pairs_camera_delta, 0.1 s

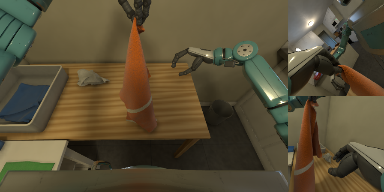R 144 -114 535, -64 56 52, -58 -80 16, 31, tips 15 24 124, 21 70 125, 4 71 125. L -16 -202 331, 30 68 67, -82 -18 54, 0, tips 16 -38 126, 21 -52 126, 5 -50 127. Base. Head 0 54. Camera 759, 0 -58 -81

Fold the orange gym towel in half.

R: position x=-21 y=-3 z=+3 rotation rx=-6.0 ry=-0.6 rz=+3.5 grip=+2 thumb thumb_x=+0 thumb_y=-2 thumb_z=+0 index index_x=+0 index_y=+1 index_z=+0 middle middle_x=+0 middle_y=+0 middle_z=+0 | L: position x=+0 y=+0 z=+0 thumb thumb_x=+3 thumb_y=-33 thumb_z=-16 index index_x=-2 index_y=+20 index_z=-10 middle middle_x=+0 middle_y=+13 middle_z=-8 | base forward=+0 left=+0 turn_left=+0.0
